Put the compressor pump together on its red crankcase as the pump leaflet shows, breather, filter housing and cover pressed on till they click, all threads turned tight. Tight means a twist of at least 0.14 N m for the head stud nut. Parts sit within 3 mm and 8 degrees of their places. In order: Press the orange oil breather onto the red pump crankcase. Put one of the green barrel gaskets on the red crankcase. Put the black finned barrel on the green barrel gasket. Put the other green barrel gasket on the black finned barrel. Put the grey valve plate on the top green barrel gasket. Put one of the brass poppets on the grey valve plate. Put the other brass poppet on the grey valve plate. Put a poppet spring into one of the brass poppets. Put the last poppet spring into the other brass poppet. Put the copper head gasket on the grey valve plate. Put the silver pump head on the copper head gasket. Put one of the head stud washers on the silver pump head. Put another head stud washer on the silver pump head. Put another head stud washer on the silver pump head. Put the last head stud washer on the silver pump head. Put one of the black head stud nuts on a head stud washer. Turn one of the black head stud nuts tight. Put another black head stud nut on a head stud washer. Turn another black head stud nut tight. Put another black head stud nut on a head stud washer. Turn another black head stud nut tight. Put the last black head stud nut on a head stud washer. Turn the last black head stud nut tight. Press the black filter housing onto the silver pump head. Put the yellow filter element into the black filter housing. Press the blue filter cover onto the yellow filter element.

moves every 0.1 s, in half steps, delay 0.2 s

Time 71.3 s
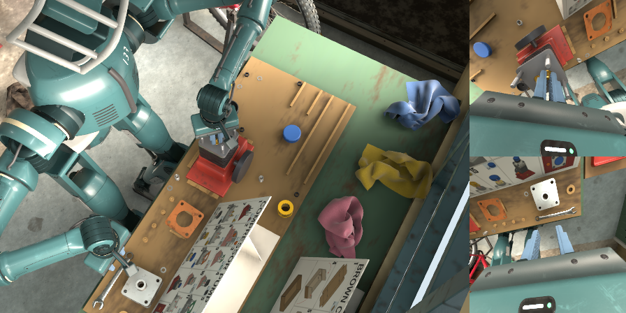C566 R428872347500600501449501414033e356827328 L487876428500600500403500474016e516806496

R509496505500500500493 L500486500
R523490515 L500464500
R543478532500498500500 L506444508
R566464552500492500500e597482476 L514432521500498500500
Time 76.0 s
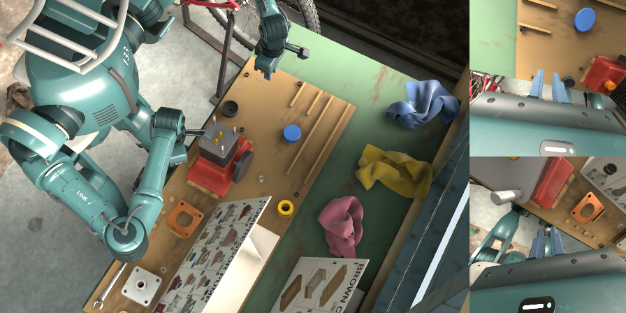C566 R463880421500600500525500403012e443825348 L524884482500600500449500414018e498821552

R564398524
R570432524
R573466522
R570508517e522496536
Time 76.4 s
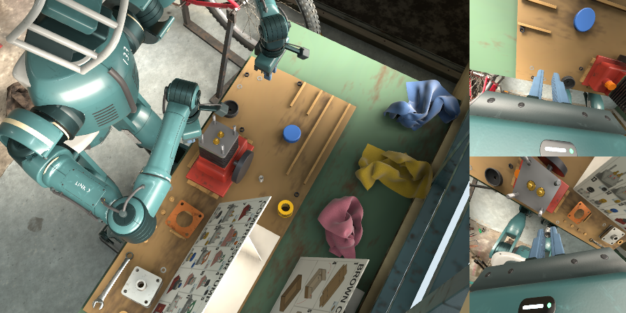C566 R475859425499600500525501403012e447814356 L524884482500600500449500414018e498821552

R565538512e520512529
R548556506
R530556503
R513536500501500498500
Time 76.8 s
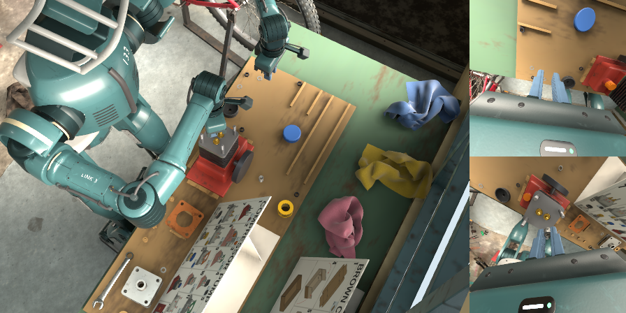C566 R487864428499600500525501403012e452816362 L524884482500600500449500414018e498821552

hold
R500502500
hold
R498502499
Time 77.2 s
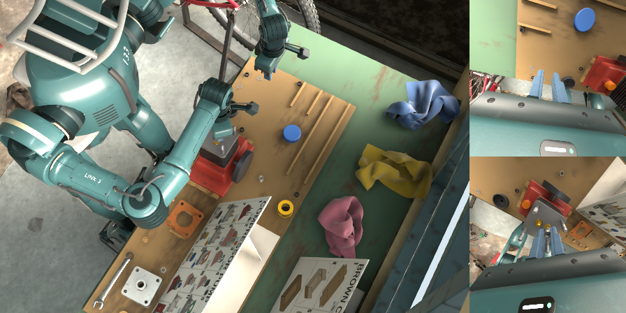C566 R489869428499600501525501403012e452819363 L524884482500600499449500414018e498821552

R491508501
R485516502
R489522501
R496522501
R500524500
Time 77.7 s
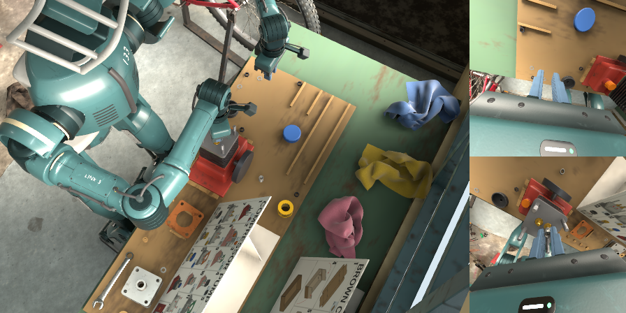C566 R487871428499600501525501403012e452820362 L524884482500600499449500414018e498821552

R500524500
R498518499
hold
hold
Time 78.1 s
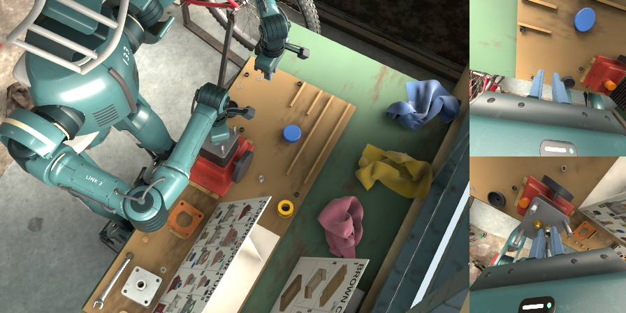C566 R487876428499600501525501403012e452822362 L524884482500600499449500414018e498821552

R500502500500500500510
R500502500500500500509
hold
hold
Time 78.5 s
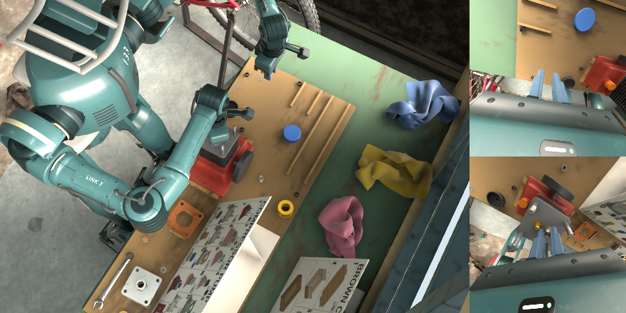C566 R487876428500600501525501403018e452823361 L524884482500600499449500414018e498821552

R500494500 L500500494502500501507
R500474500 L501506469501500502500
R502454501 L500512437501500502500
R502442499 L503514401502500507500
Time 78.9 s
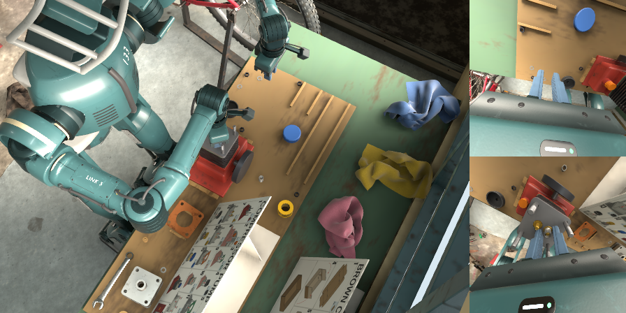C566 R487875428500600501525501403021e452822361 L524884481500600500449500414024e500820550

R499442498500502500540 L505512374505500510500
R492452485500510500540 L503516361509500513500e567484349
R484464470500522500540 L499524360508500515500e552498344
R468474442502546499540 L492536364508500515500e535514344
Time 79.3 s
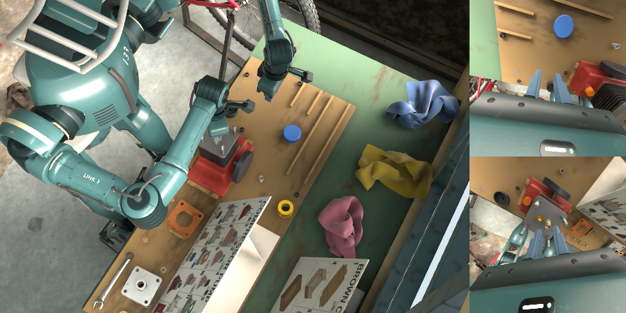C566 R487864428500600501524501403026e451816361 L525887460494600503449500414025e514816525

R452482418504568499540 L486548368508500515500e520530347
R447500408504582499540 L480556375509500513500e504542357
R449516413504588499539 L478562387507500512500e491552372
R454532425506590500500 L481558419e487544406
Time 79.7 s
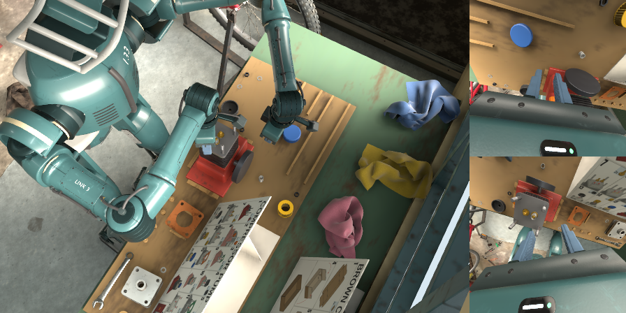C566 R479859415501600503487503401062e440814347 L523895432483598510450500414025e518822493

R458542433508590500500 L486546450501500504500
R463554443508590502500 L492526477
R468564448507592504500
R472570454507592504500e443532468
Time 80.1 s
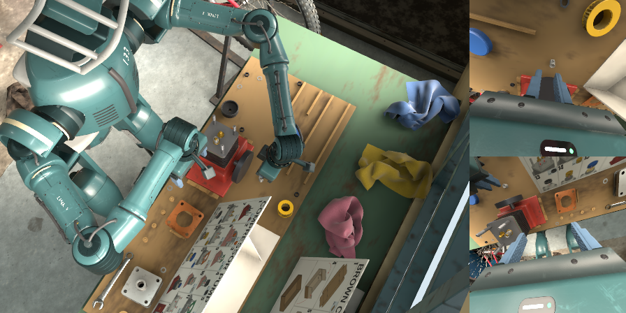C566 R470866399504600506430507429096e424819333 L519906417477596513450500414025e516829478

R476574461508590502500e446532473
R480584469510590503500e454538480
R485592474509590505500
R489602482509588505500
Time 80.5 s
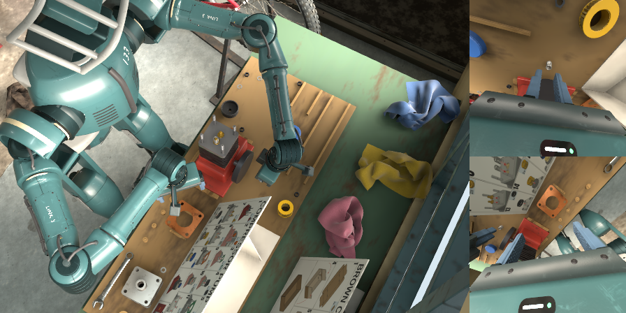C566 R465881391506599508401507487096e413826328 L519907417477597513450499414025e516830479

R493608489509582505500
R497596497508564502500
R499572502506544502500
R501538502502522501500
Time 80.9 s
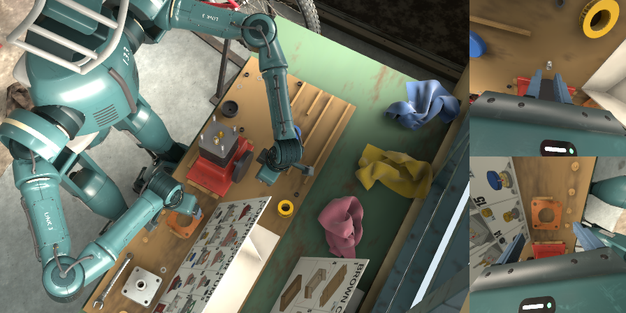C566 R463903387508599511411502546096e408838327 L519906417477597513450499414025e516829479

hold
R502500501500500500500
hold
hold
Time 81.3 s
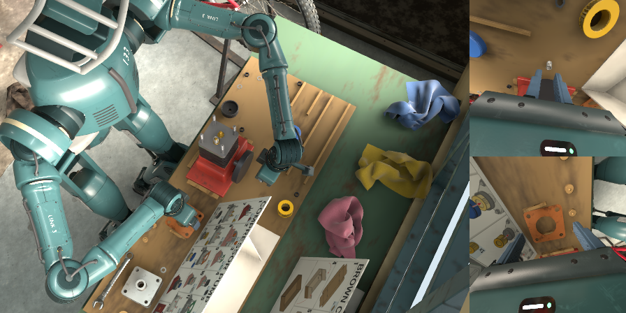C566 R463910388509599511419501558096e408841327 L519906417477597513450499414025e516829479

L496522501
L491544501
L489552503
L491540503
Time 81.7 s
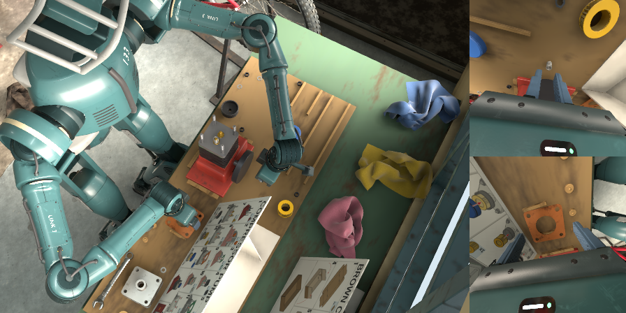C566 R463909388509599511419501558096e409840327 L519909417477597513450499414025e516832478

L493524502
hold
hold
L500498500500500500475
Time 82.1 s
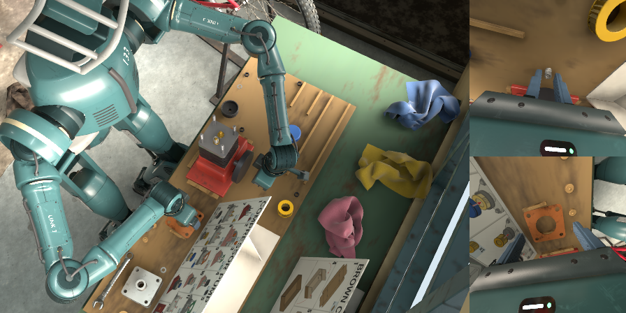C566 R463909388509599511419501558096e409840327 L517916417477597513450500414025e515835478

hold
hold
hold
hold
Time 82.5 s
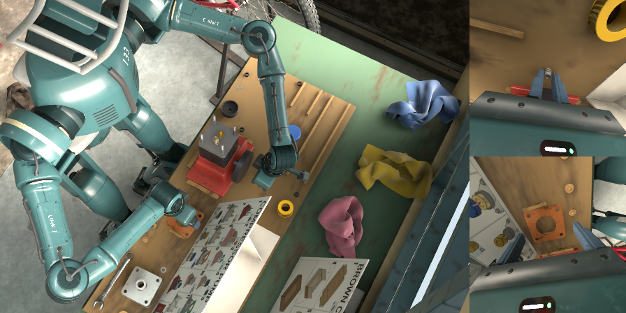C566 R463909388509599511419501558096e409840327 L517916417477597513450500414013e515835478

hold
L500470500498494499500
Re500500500 L500436500496484499500e508456523
L499398504494466498500e512434543
L493376508494446498500e510426562
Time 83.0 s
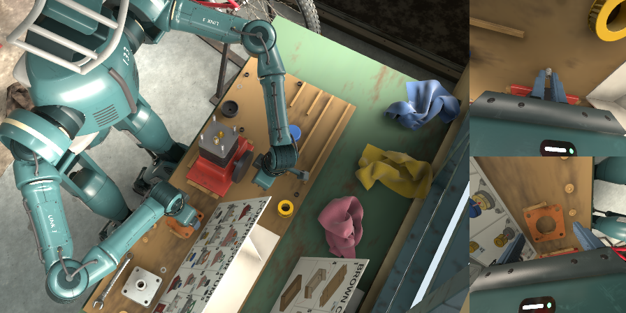C566 R463910388509599511419501558096e409840327 L517912417477597511452499412012e516831480

L487362515491428501500e507422580
L479364521490420505500
L471368527491414510500
L461372532491412514500
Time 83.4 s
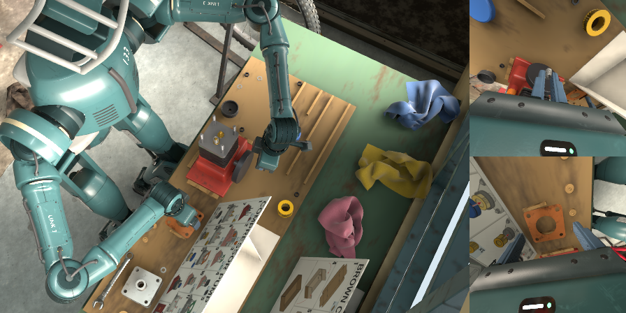C566 R463910388509599511419500558096e409840327 L515887419476597496491494401012e518815496

L448382539490414520500e474448605
L438394544489418522500
L433428540493434523500
L434466532494450519500
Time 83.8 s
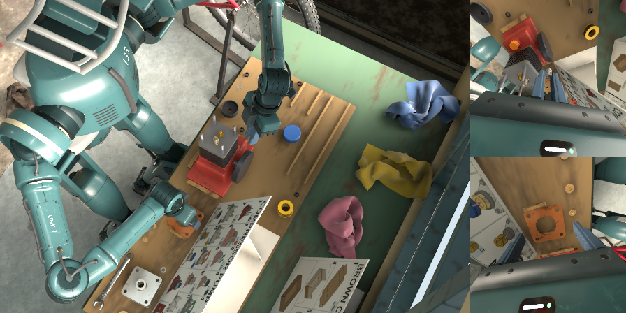C566 R463910388509599511419500558096e409841327 L506861427476593474551490415012e513805518

L443514522497460518500
L456548514497466516500
L471564506495472515500
L485562502496480511500e501520509
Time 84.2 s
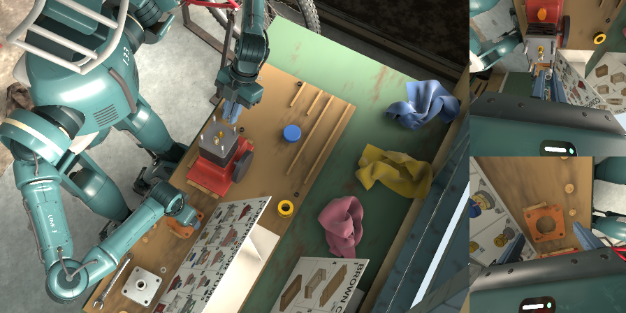C566 R463909388509599511419501558096e409840327 L493857433475589462579496439012e510806529

L496540501498488506500
hold
L500502500
hold
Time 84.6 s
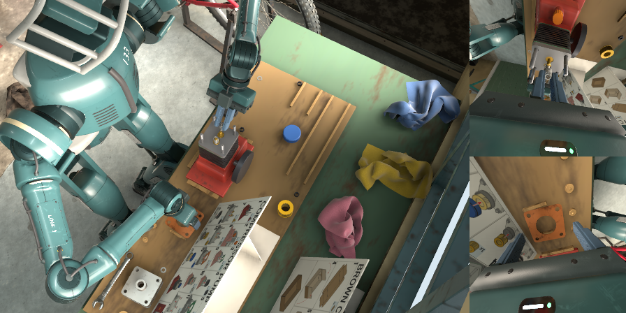C566 R463909388509599511419501558096e409840327 L491867433475586457586500450012e510809531

hold
L495510494498500501500
L492518491
L494522494498500501500
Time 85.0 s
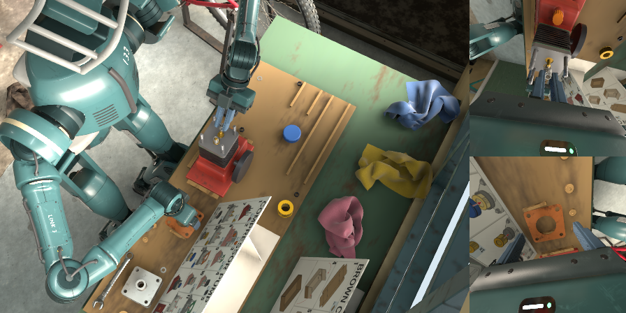C566 R463909388509599511419501558096e409840327 L490868433474586456586500450012e510809531

L498522499
L500524500
L500534500
L499534502
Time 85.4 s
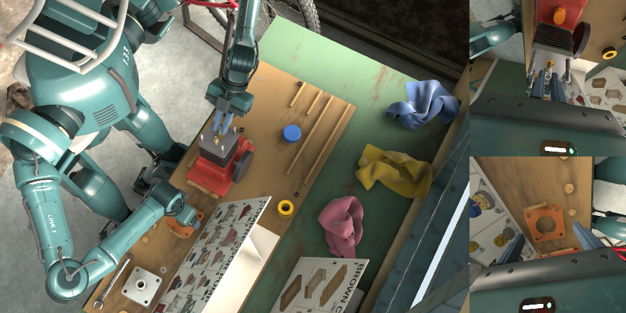C566 R463909388509599511419501558096e409840327 L489871432474585454586499450013e511810530

hold
hold
hold
hold
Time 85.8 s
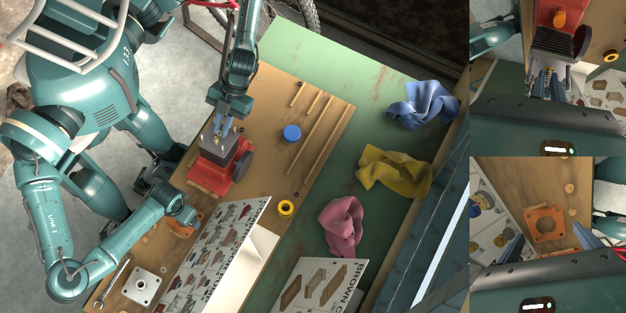C566 R463910388509599511419501558096e409840327 L489874432474585454586500450012e511812530

hold
hold
hold
L502496501
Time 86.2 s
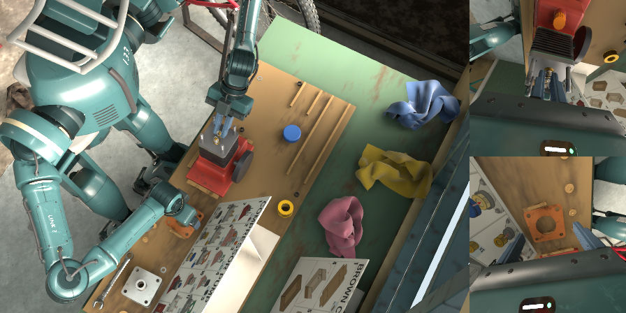C566 R463909388509599511419501558096e409840327 L489875432474585455586500450012e511812529

L502490501
L505480506
L506476508
L504488507
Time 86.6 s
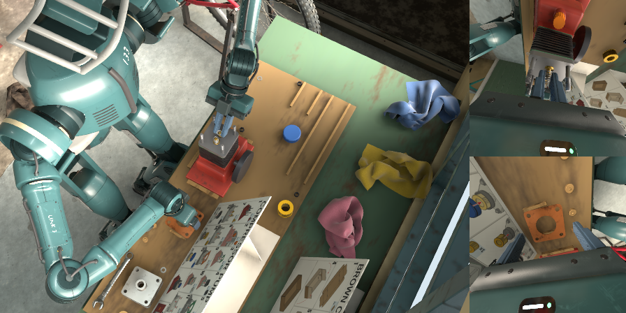C566 R463909388509599511419501558096e409840327 L490873433474586455586500450012e511811530

L501508502
L500522500
L500524500
L500516500
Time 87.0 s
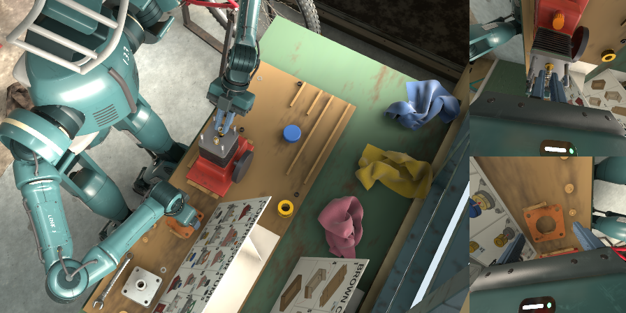C566 R463909388509599511419501558096e409840327 L490873433474586455586500450012e510812531

hold
hold
L500504500494500505500
L500504500487500509500
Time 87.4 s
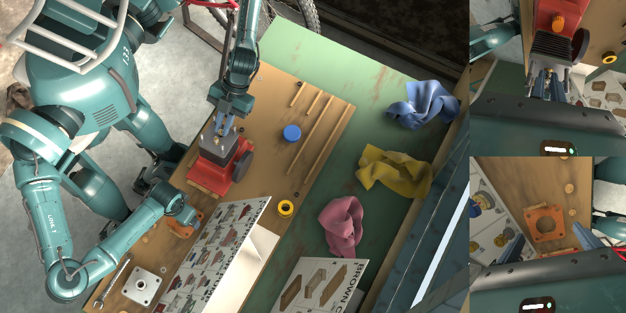C566 R463909388509599511419501558096e409840327 L490875433474585455586500450012e511813531

R500500500 L498502499484500512500
L499502498482500511500
L499504498482500511500
L499504498482500511500
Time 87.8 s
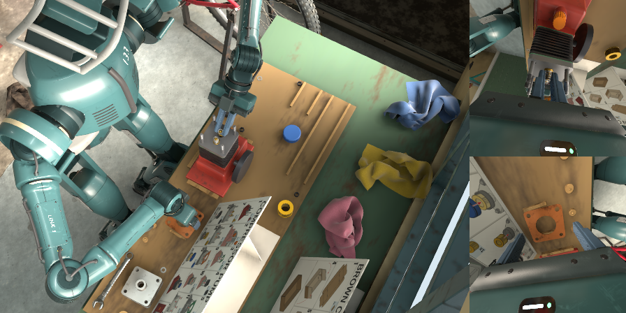C566 R463909388509599511419501558096e408840327 L490875433468578446586500450012e509818536

L499504498484500510500
L499504498484500510500
hold
L500500500495500503500
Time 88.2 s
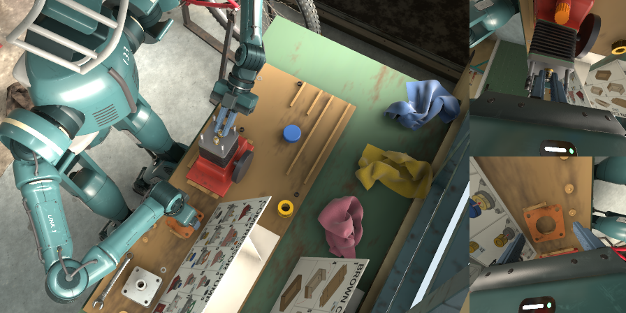C566 R463909388509599511419501558096e408840327 L490875432463568437586500450012e507823540

hold
hold
hold
hold
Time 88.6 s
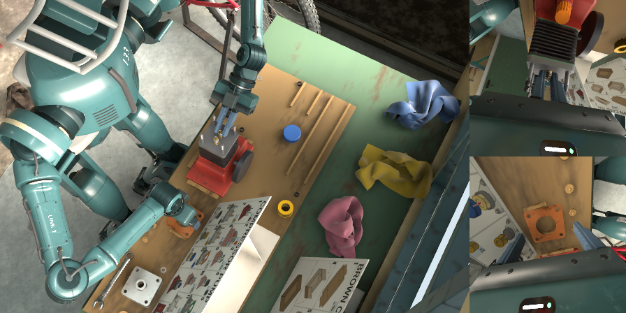C566 R463909388509599511419501558096e408840327 L490875432462567436586500450012e507824541

L498500499500500500510
L500500500500500500509
hold
hold
R502512501 L501488502e498490501
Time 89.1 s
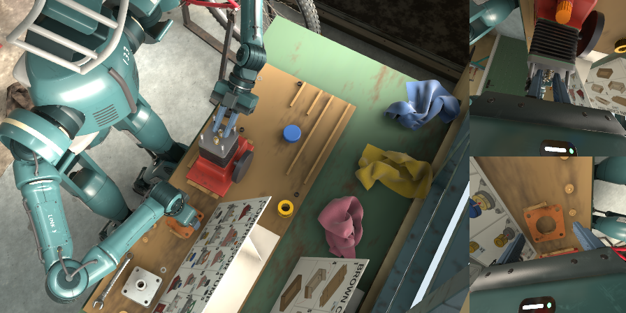C566 R463909388509599511419501558096e408840327 L490875432462567436586500450021e507824541

R508534500 L507466512e489486515
R510544503 L511448520e482486524
R505538504 L514444523
R501524502 L514454523500500500504
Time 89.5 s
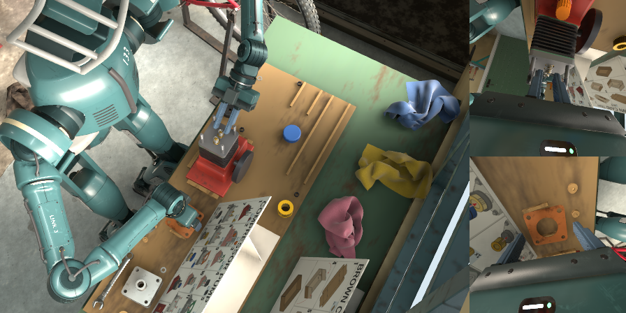C566 R464915388509599511419500558096e410843328 L491869435462567436586500450021e505821544

L514474523501502498500
R502502501499500498460 L519502539505506491500
R502500501498500499460 L532528566511514478500
R500500500500500500460 L544550595519524466500
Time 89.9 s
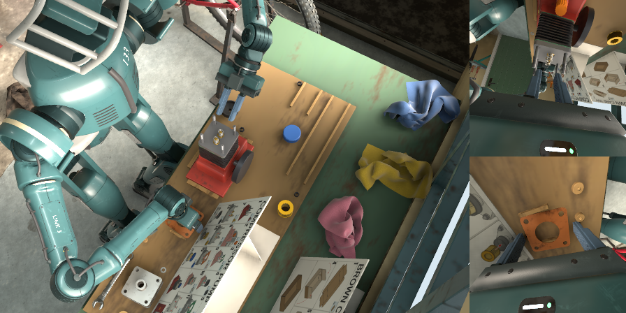C566 R465918388509599511419501558096e410845329 L494864440463568437585498448025e501821549

R500500500500500500460 L551568614527536454500
R500500500500500500490 L553578621535544448500
R500500500500500500490 L554584625542552446500
R500500500500500500490 L552590625544554451500
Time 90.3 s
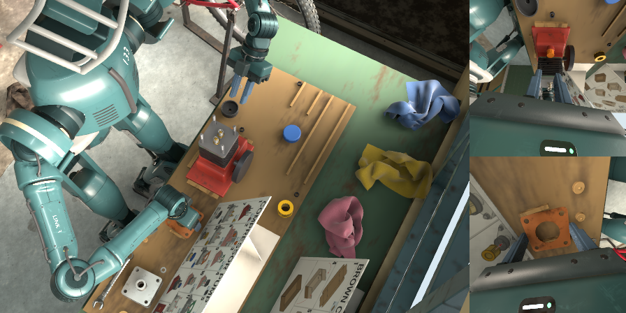C566 R465918388509599511419501558082e411845329 L504876462475587457569485429025e494825556

L548592622545554457500
L544594616540546466500
L537596605530536478500
L528590586521522487500
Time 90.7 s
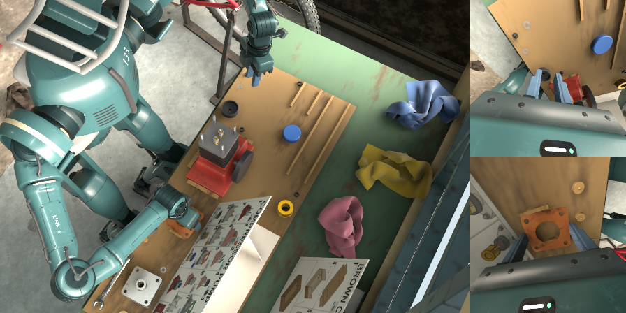C566 R465918388509599511419501558082e411845329 L514895486494599490535493406025e490828560

L516578557
L506552529
L500524513501500498500
hold
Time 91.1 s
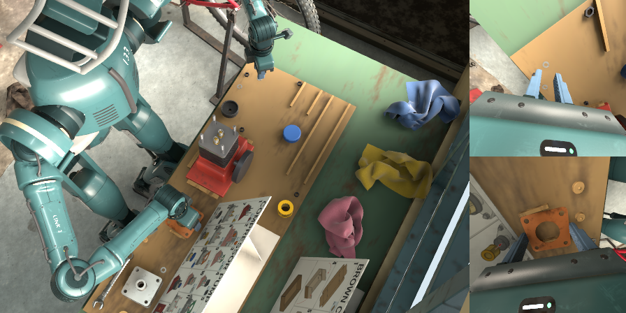C566 R465918388509599511419501558082e411845329 L518910499499600499525500403025e487830563

hold
hold
R500478500
R500452500
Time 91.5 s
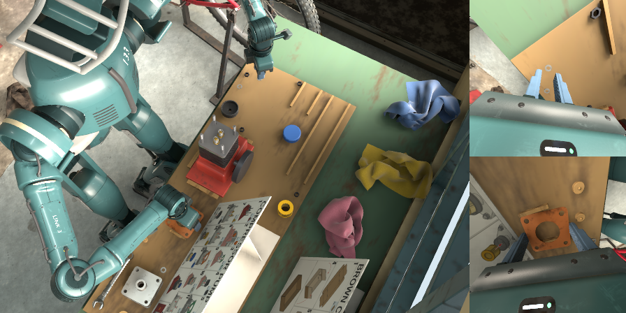C566 R465918388509599511419501558082e411845329 L518911500500600499525500403025e487830563

R504424501
R505406504499500502500
R509390513497498503500
R514382523494496505500
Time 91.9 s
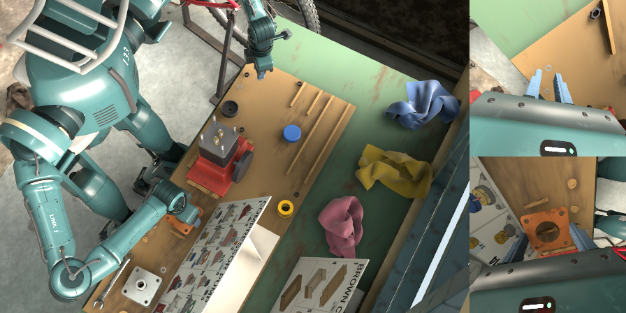C566 R465904388509599511419501558082e410839327 L518911500500600499525500403025e487830563

R521380534494496505500e557434520
R526384544494496506500e566430531
R533394556492494506500
R540406569492494506500
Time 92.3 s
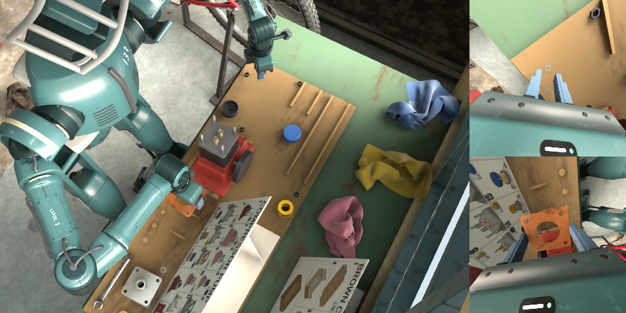C566 R469879395506600507417501556082e421826331 L518911500500600499525500403025e487830563

R549420580494494506500
R554436590494494505500
R557462595495496503500
R552486591496498501500
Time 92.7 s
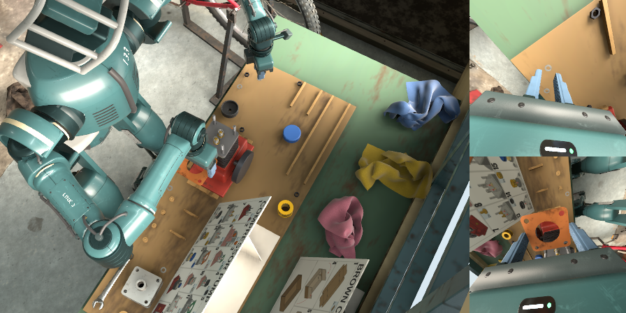C566 R478862411501600502414500552082e439815346 L518911500500600500525500403025e487830563

R540510569
R525520541
R511518518
hold
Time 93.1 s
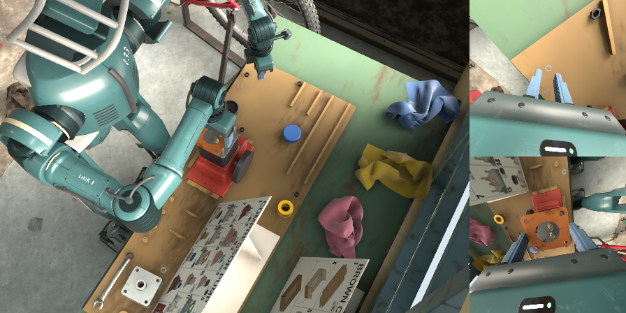C566 R486862426500600500414500551082e450814360 L518911500500600499525500403025e487830563

hold
R501500498
R502500501
R506504514
R509508526
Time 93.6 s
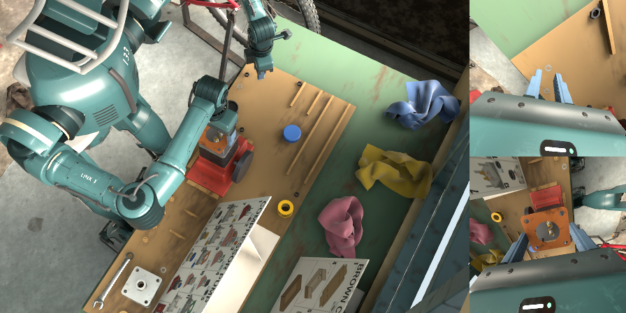C566 R487863426500600500414500551082e450814361 L518911500500600499525500403025e487830563

R508514523500498500500
R504516514
R503518505
R501516502
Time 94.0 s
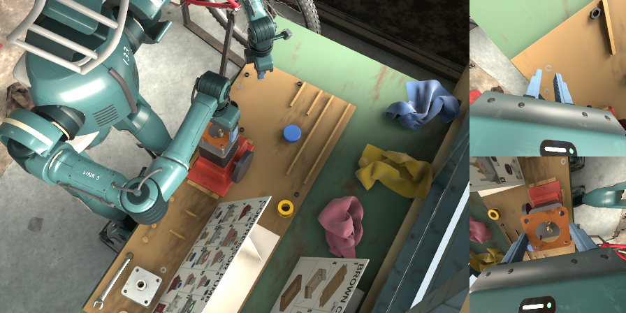C566 R488865430500600500414500550082e453815364 L518911500500600499525500403025e487830563

R500510500
hold
hold
R500524500
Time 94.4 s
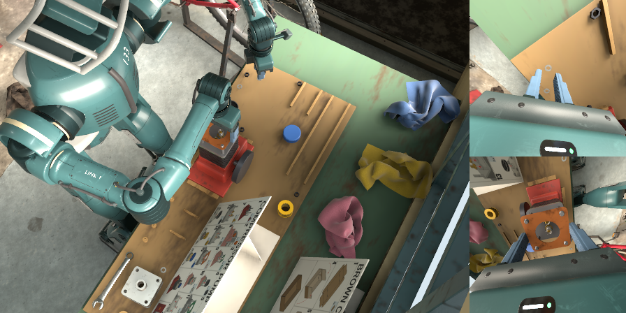C566 R489868431500600501414500550082e453816364 L518911500500600499525500403025e487830563

R502546501
R502548501
R502534501
R500518500
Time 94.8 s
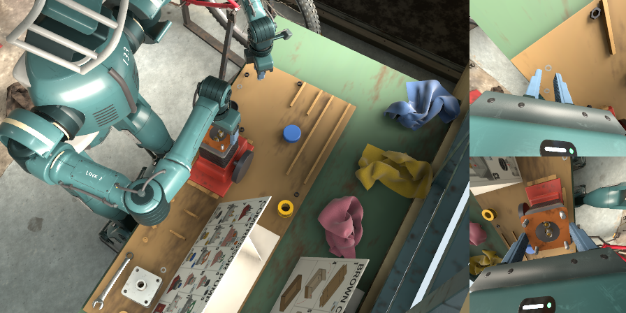C566 R489874431500600501414500550082e454820364 L518911500500600499525500403025e487830563

hold
hold
hold
R502500501500500500510
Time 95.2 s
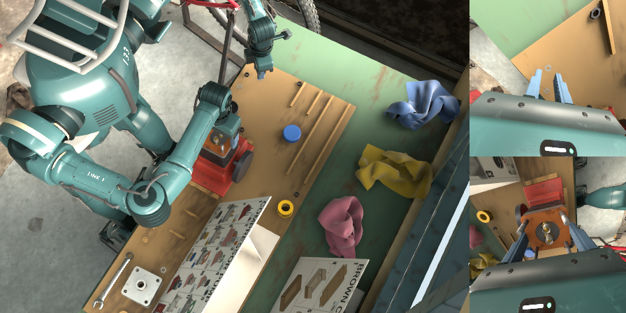C566 R489877431500600501414500550082e454821364 L518911500500600499525500403025e487830563

R504496501500500500509
R502474499
R501446496499500502460
R498416487500498500460
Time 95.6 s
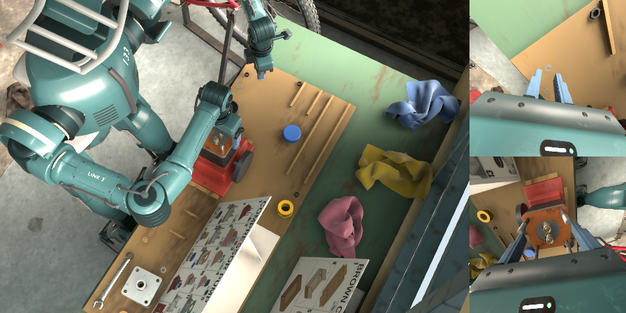C566 R489876431500600500414500550091e454820364 L518911500500600499525500403025e487830563

R496402474500494500461
R488414450500492500500
R480438429499490502500
R466472406499486502500
